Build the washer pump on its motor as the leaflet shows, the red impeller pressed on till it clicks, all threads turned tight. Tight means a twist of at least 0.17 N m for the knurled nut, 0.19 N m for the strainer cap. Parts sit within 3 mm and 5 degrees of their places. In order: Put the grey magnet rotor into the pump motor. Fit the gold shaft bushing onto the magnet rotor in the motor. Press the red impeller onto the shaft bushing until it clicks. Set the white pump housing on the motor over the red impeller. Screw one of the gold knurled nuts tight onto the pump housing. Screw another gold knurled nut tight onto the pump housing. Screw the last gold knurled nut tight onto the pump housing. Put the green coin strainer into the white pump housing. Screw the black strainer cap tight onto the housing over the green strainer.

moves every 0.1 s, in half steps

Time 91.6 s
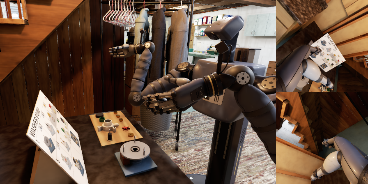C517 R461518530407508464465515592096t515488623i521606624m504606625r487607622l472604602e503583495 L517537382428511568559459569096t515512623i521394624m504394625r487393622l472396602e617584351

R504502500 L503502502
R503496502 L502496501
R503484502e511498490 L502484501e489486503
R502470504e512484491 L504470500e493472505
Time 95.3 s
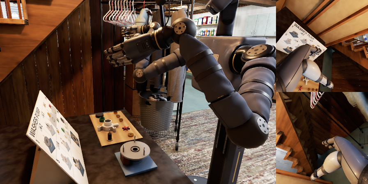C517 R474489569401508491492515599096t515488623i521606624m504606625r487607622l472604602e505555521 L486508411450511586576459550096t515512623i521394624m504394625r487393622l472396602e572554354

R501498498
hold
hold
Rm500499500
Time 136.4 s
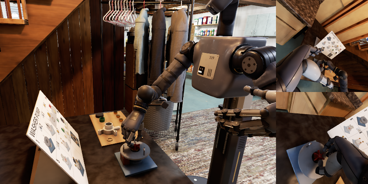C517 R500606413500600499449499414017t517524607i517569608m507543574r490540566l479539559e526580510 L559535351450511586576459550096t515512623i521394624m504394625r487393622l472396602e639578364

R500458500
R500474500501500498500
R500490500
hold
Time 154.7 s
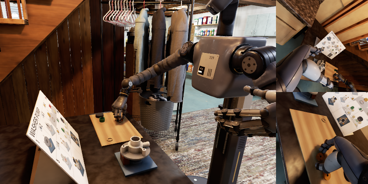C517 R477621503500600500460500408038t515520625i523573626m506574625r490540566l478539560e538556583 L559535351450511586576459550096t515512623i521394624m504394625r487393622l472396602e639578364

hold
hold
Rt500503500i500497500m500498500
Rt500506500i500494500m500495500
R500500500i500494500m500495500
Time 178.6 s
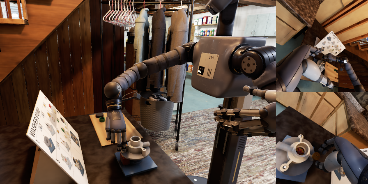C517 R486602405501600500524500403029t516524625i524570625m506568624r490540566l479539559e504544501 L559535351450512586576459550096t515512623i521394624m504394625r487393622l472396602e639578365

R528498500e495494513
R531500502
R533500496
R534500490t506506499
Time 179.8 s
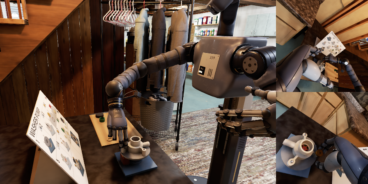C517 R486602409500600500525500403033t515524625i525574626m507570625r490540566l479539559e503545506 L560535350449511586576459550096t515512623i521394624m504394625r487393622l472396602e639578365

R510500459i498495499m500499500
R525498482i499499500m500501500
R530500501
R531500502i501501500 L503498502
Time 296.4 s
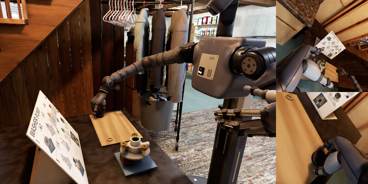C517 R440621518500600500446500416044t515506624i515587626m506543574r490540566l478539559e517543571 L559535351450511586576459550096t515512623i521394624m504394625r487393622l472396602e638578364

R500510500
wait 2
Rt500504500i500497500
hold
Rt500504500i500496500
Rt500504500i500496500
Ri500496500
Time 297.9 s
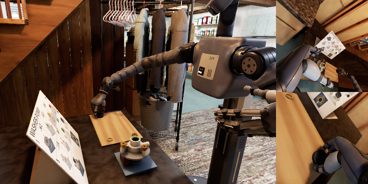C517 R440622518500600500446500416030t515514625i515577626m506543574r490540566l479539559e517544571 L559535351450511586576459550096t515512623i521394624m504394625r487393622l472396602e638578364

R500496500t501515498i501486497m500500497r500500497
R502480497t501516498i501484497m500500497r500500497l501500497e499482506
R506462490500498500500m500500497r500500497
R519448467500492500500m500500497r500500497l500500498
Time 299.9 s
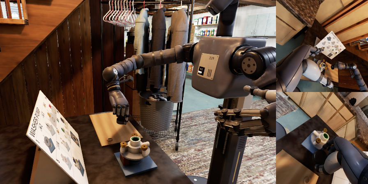C517 R485592441500600500552500415030t514515624i516575625m506545563r490542556l478542551e499537529 L559535351450511586576459550096t515512623i521394624m504394625r487393622l472396602e639578364

R555478407500460500500
R552484412500462500500
R548494419500464500500
R538510434500466500500t503516498r500501500
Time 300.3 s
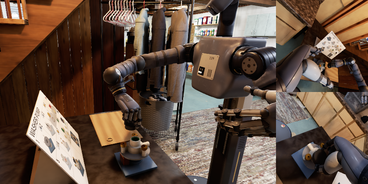C517 R497588419500600500578500437030t514515624i516575625m506545563r490542556l478542551e500536505 L559535350450511586576459550096t515512623i521394624m504394625r487393622l472396602e639578364

R527524453500470500500
R514530476500476500500
R504528493499480502500
R499518502499488502500
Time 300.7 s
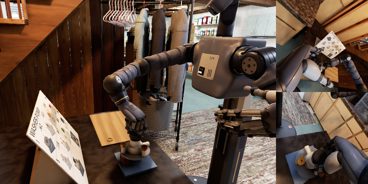C517 R501594412500600500588500453030t515515624i516575625m506545563r490543556l478542551e505538493 L559535350450511586576459550096t515512623i521394624m504394625r487393622l472396602e638578364

R501506503
hold
hold
hold
R500502500
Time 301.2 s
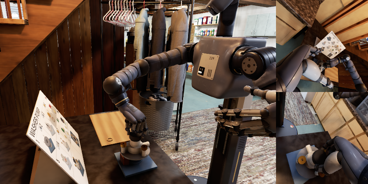C517 R501595412500600500589500455030t515515624i516575625m506545563r490543556l478542551e505539493 L559535350450511586576459550096t515512623i521394624m504394625r487393622l472396602e638578364

R500506500
R499510502
R499510502
R500510500e501498498
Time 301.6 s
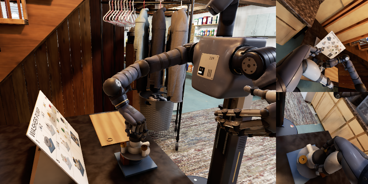C517 R501597412500600500589500455030t515515624i516575625m506545563r490543556l478542551e505540492 L559535350450511586576459550096t515512623i521394624m504394625r487393622l472396602e638578364

R500508500
R500504500
hold
hold
R500504500500516500500
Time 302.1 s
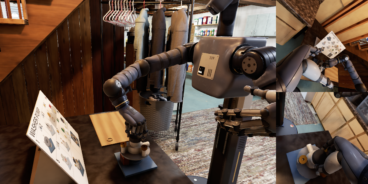C517 R501597412500600500589500455030t516515624i516575625m506545563r490543556l478542551e505539492 L560535351450511586576459550096t515512623i521394624m504394625r487393622l472396602e639578364

R500504500500536500500
R499504502500564500500
R499504502500586500500e476500581
R500504500498588499500
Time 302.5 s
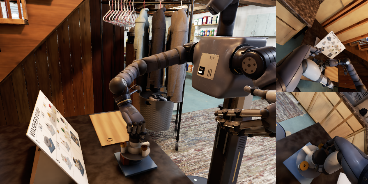C517 R501597412499600501561501421030t515515624i516575625m506545563r490543556l478542551e501540505 L560535351450511586576459550096t515512623i521394624m504394625r487393622l472396602e639578364

R500504500498582499500e483474557
R500504500498578499500
R502504501498572499500e493482528
R502504501498568499500e502520520
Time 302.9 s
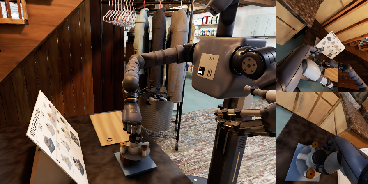C517 R501597412500600501514501401030t515515624i516575625m506545563r490543556l478542551e498535514 L560535351450511586576459550096t515512623i521394624m504394625r487393622l472396602e638578364

R502504501500574500500e515564511
R500504500500586500500e521572496
R500504500500596500500
R500504500499600502500
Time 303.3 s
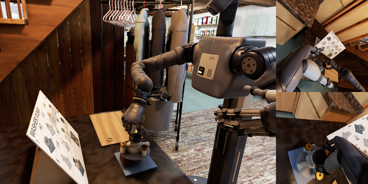C517 R501597412501600500448501415030t514515624i516576625m506545563r490543556l478542551e502547513 L559534351450511586576459550096t515512623i521394624m504394625r487393622l472396602e638578364

R500504500499600502500
R500504500500600500500e526522427
R500504500500600500500e528508417
R503504499502600501500e528496412
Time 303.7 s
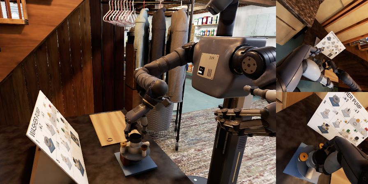C517 R500598412501600499404501473030t514515624i516576625m506545563r490543556l478542551e507551499 L559534351450511586576459550096t515512623i521394624m504394625r487393622l472396602e639578364

R503504499502600501500e526474409
R500504500502600501500e525456410
R500504500502600501500e532460414
R502504501502600501500e539468421
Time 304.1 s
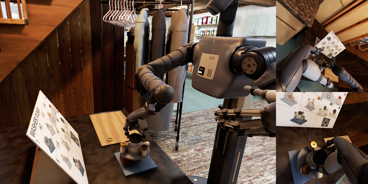C517 R500598412500600499411500546030t514515624i516576625m506545563r490543556l478542551e513544481 L560535351450511586576459550096t515512623i521394624m504394625r487393622l472396602e638578364

R502504501502582501500t504516498i500485498e536478438
R500502500501542498500
R500502500501512498500
hold
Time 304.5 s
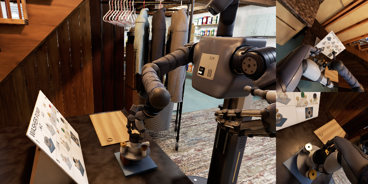C517 R500598412500600500434500575030t515516624i514577625m506545563r490543556l478542551e517541473 L560535350450511586576459550096t515512623i521394624m504394625r487393622l472396602e639578364

hold
R500500500
hold
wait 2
R500500500
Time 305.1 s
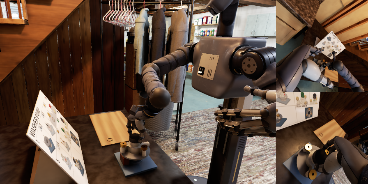C517 R500598412500600500434500575030t516516624i515576625m506545563r490543556l478542551e517541473 L559535350450511586576459550096t515512623i521394624m504394625r487393622l472396602e638578364

Rt501515497i503484497
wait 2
R500502500t500511499i501488499
R500504500500498500500t500504500i500496500
R500504500500494500500t500499500i500501500
R500504500500490500500t500498500i500502500
R500504500500480500500t500497500i500503500
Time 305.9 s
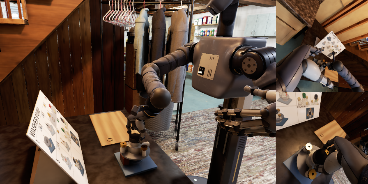C517 R500598412500600500432500573032t516514624i515578626m506545563r490543556l478542551e517541473 L560535351450511586576459550096t515512623i521394624m504394625r487393622l472396602e638578364

R500502500500462500500t500496500i500504500
R498498499498432499500i500505500m500499505r500500503l500498504
R500498500498404499500t499498500i500503500m500498507r500499504l500499503
R502500501500392500500m500498507r500498507l501498506e455506585
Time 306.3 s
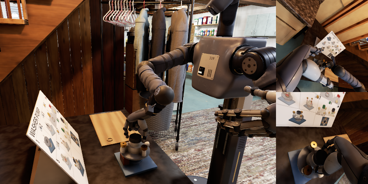C517 R500598412500600500405500531038t516511624i515584626m506544567r490542559l478541553e510539483 L560535350450511586576459550096t515512623i521394624m504394625r487393622l472396602e638578364

R502500501500392500500m500500506l501500503
R500500500500392500500m500500505r500500503l500500503
R500500500498392499500r500500502l500500502
R500500500498390499500r500500502
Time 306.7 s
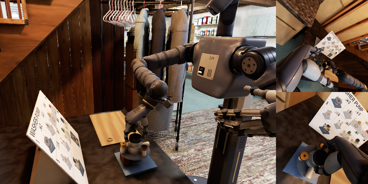C517 R501598412500600501413500451038t515510624i515584626m506543574r490541564l478540557e501538502 L559535350450511586576459550096t515512623i521394624m504394625r487393622l472396602e638578364

R502500501498392499500e478470568
R500498500498406499500l501500501
R498498499499420497500r500499501
R498500499499428497500l500499501
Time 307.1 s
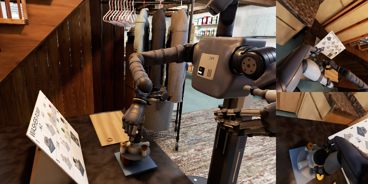C517 R501598412500600501468501405038t515510624i515584626m506543574r490541566l479540559e498532513 L559535351450511586576459550096t515512623i521394624m504394625r487393622l472396602e638578364

R497500501498432499500l500499501
R497498501498436499500
R498498499499438497500
R499500497500432500500e511548481
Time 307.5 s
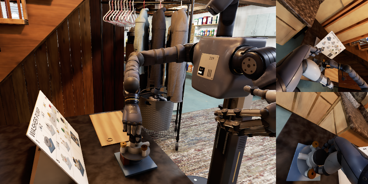C517 R501598412500600501517501401038t515510624i515584626m506543574r490540566l478539560e498532512 L559535351450511586576459550096t515512623i521394624m504394625r487393622l472396602e638578364

R501500498500424500500e519566467
R502500501498418499500
R499500502500406500500
R499500502500400500500
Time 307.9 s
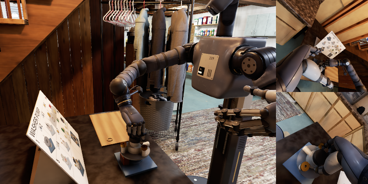C517 R501598412500600500565500424038t515510624i515584626m506543574r490540566l478539560e502541502 L559535351450511586576459550096t515512623i521394624m504394625r487393622l472396602e638578364

R503500499500432500500
R503500499500474500500
hold
hold
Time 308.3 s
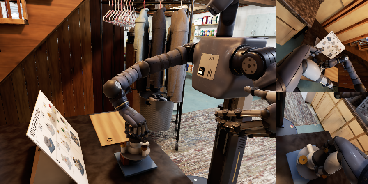C517 R501598412501600500589499455038t515510624i515584626m506543574r490540566l478539560e506541492 L560535350450511586576459550096t515512623i521394624m504394625r487393622l472396602e638578364

R497500501
hold
Rt500505500i500496500
hold
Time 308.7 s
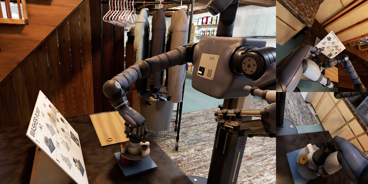C517 R501598412501600500589499455038t515510624i515583626m506543574r490540566l478539560e506541492 L559535350450511586576459550096t515512623i521394624m504394625r487393622l472396602e638578364

R499500502502502501500t500505500i500496500
Rt500499500i500495500
R502500501500504500500i500495500
R503500499500506500500i500494500
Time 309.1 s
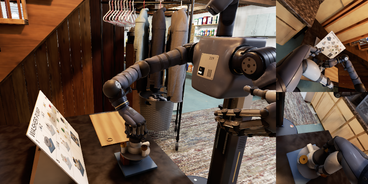C517 R501598412500600501589500454032t514513624i515578626m506543574r490540566l478539560e505541492 L559535351450511586576459550096t515512623i521394624m504394625r487393622l472396602e638578364

R500500500500514500500t501502500i501498500
R499500502500526500500t501508500i501493499m500500499r500501499l500500499
R499500502499548502500t501514499i501488498m500500497r500500497l501500497
R497500501499576502500t501516498i501485497e478500577
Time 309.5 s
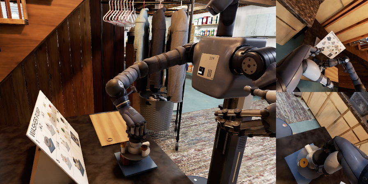C517 R501598412500600501576501436030t514513624i515575626m506543573r490540565l479539559e503542499 L559535350450511586576459550096t515512623i521394624m504394625r487393622l472396602e638578364

R497500501498590499500m500500497r500500497l501501497
R499500502498584499500t502515498i502484497m500500497r500500497l501501497
R500500500500576500500m500500497r500500497
R500500500500574500500i501484497m500500497r500500497l500500498e492488533
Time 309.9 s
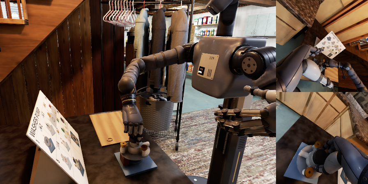C517 R501598412500600500531500405029t514515624i515575626m506543569r490540562l479540555e500539513 L559535351450511586576459550096t515512623i521394624m504394625r487393622l472396602e639578364

R502500501500576500500e501514522
R502500501500578500500m500500497r500501497l500500498
R499500502500582500500
R500500500501590503500m500500497r500501498l500501498
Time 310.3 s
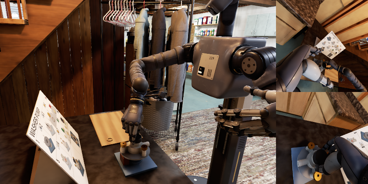C517 R501598412501600500474500404029t514515624i514576626m506543566r490540558l479540553e500543515 L559535350450511586576459550096t515512623i521394624m504394625r487393622l472396602e638578364

R500500500501596503500
R500500500502602501500
R500500500502608501500m500501499r500501499l500501499
R500500500502612501500e538526408
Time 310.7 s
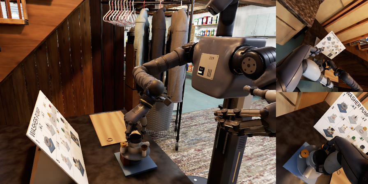C517 R500599412501600499410500455029t514515624i514575626m506543564r490541557l478541551e505551503 L559535351450511586576459550096t515512623i521394624m504394625r487393622l472396602e638578364

R502500501502612501500e536502403
R502500501503610499500m500501499r499502499e529468399
R502500501504610500500e530452402
R502500501504610500500e540460405
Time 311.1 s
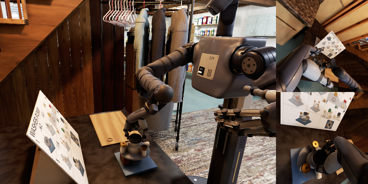C517 R500599412500600499407501536030t514515624i514576626m506545562r490543556l478542551e512547483 L559535351450511586576459550096t515512623i521394624m504394625r487393622l472396602e638578364

R503498499503600499500e542470420
R503498499502560501500
R503498499502520501500
R503498499501504498500
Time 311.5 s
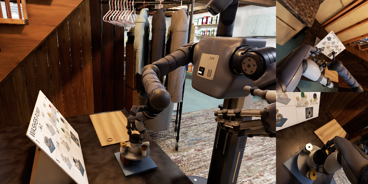C517 R500599412499600499434500575030t514515624i514576626m506545562r490543556l478542551e517543473 L559535350450511586576459550096t515512623i521394624m504394625r487393622l472396602e638578364

hold
Rt502510499i502489498
Rt500503500i500497500
R503500499500496500500t500499500i500501500
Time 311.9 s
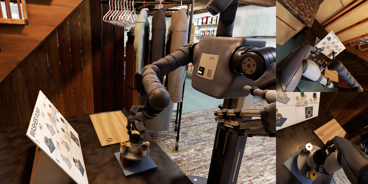C517 R500599412500600499434500575031t514515624i514577626m506545562r490543556l478542551e518543473 L559535351450511586576459550096t515512623i521394624m504394625r487393622l472396602e638578364

R502500501500494500500t500497500i500502500
R500500500501490498500t500496500i500502500
R500500500501478498500t500495500i500504500m500500501
R500500500500460500500t500497500i500506500m500499505r500499502l500499501e477486524
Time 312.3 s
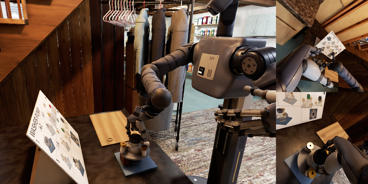C517 R501599412500600500424500565038t514510624i514581626m506545563r490543556l478542551e516543474 L560535350450511586576459550096t515512623i521394624m504394625r487393622l472396602e638578364

R500500500500430500500t501499500i501504500m500499506r500498506l501498505
R499500502500402500500i501501500m500500506r500498504l500499504
R501500503500392500500m500500506r500498506l501499506e455508585
R502498501500392500500m500500505r500499505e461516593
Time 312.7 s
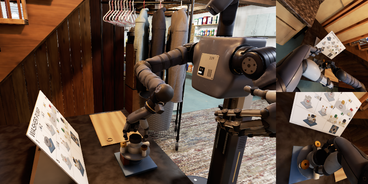C517 R501599412500600500400500498039t515510624i515584626m506544571r490540562l478539557e507541488 L559535351450511586576459550096t515512623i521394624m504394625r487393622l472396602e639578364

R500498500498392499500m500499504l501499504
R500500500498390499500
R500500500498390499500m500500501r500500501e471470581
R500498500498394499500
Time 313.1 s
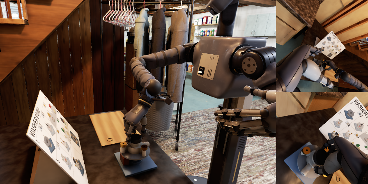C517 R501599412500600501434501425038t515510624i515584626m506543574r490540565l479539559e500538507 L559535351450511586576459550096t515512623i521394624m504394625r487393622l472396602e638578364

R500498500498408499500
R500500500498422499500e490468524
R498500499498428499500
R496498500499432497500
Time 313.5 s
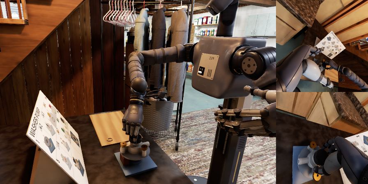C517 R501599412500600501489501401038t515510624i515584626m506544574r490540566l479539560e498531513 L559535350450511586576459550096t515512623i521394624m504394625r487393622l472396602e638578364

R496498500499436497500
R498498499498436499500
R501500498500430500500e513554482
R500500500500422500500e523574469
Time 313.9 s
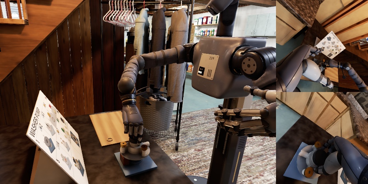C517 R501599412500600501539501408038t515510624i515584626m506544574r490540566l479539560e499536511 L559535351450511586576459550096t515512623i521394624m504394625r487393622l472396602e638578364

R501502503500418500500
R499502502500406500500
R500500500500402500500
R503498499498436499500
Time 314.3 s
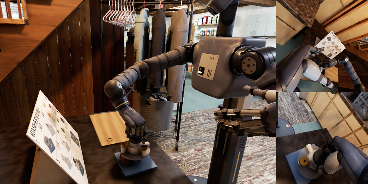C517 R501599412501600500587499452038t515510624i515584626m506544574r490540566l479539560e505542495 L559535350450511586576459550096t515512623i521394624m504394625r487393622l472396602e638578364

hold
hold
hold
hold
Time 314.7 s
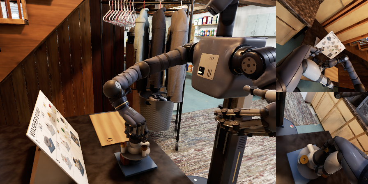C517 R501598413501600500589499455038t515510624i515584626m506544574r490540566l479539560e506542492 L559534351450511586576459550096t515512623i521394624m504394625r487393622l472396602e638578364

hold
R499500497
R499500497
hold
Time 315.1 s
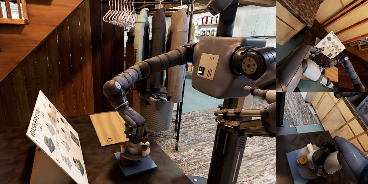C517 R501599412500600500589499455038t515510624i515584626m506544574r490540566l479539560e506542492 L559535351450511586576459550096t515512623i521394624m504394625r487393622l472396602e638578364

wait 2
Rt500505500i500496500
hold
R500500500502502501500i500496500
Rt500499500i500495500
